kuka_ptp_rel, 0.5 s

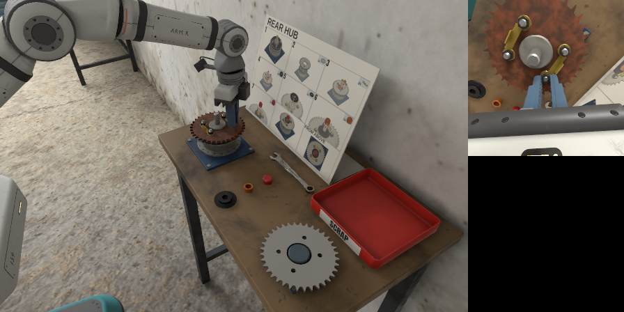R joints -9 51 61 0 68 -127, 743 108 98, 0 0 -100, 69 72 0, 12. Torso joints 482. Base. Camera 498 -594 605, 25 72 -65, 93 -36 -4

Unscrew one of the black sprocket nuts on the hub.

PTP_REL {A1 0.05, A2 0.29, A3 0.15, A4 0.06, A5 -0.24, A6 15.95}
GRIP(27.3)
